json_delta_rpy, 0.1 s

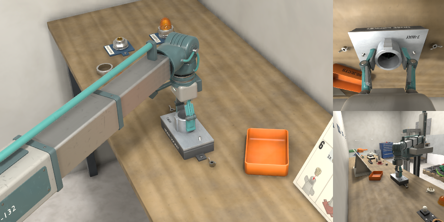R 537 -679 65, 0 1 -100, 100 0 0, 54. Base. Camera -614 -218 971, 77 -27 -57, -38 -92 -7

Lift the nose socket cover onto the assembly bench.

{"arm": {"position": {"x": 0.0, "y": 0.0, "z": 6.5}, "grip": 0.46}}
